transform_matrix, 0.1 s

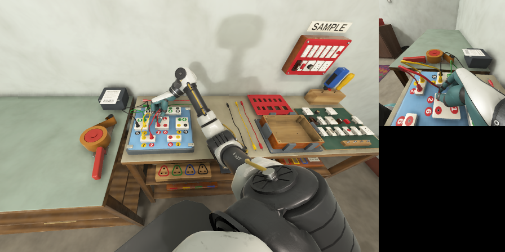R 518 -232 87, -37 43 -82, 75 66 1, 0, tips 17 40 125, 16 56 126, 7 45 64, -11 43 57, -22 41 51. Base. Head -38 46. Camera 94 -53 579, 48 -42 -77, -61 -79 5
matrix: -0.548 0.751 -0.368 0.518 0.613 0.660 0.435 -0.232 0.569 0.012 -0.822 0.087; gripper: 0.000; thumb: 0.017 0.040 0.125; index: 0.016 0.056 0.126; middle: 0.007 0.045 0.064; ring: -0.011 0.043 0.057; little: -0.022 0.041 0.051
base: 0.000 0.000 0.000
head: -0.662 0.806

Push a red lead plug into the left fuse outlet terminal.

matrix: -0.544 0.752 -0.372 0.518 0.615 0.659 0.433 -0.234 0.571 0.007 -0.821 0.076; thumb: 0.016 0.053 0.121; index: 0.018 0.045 0.122; ring: -0.010 0.043 0.057
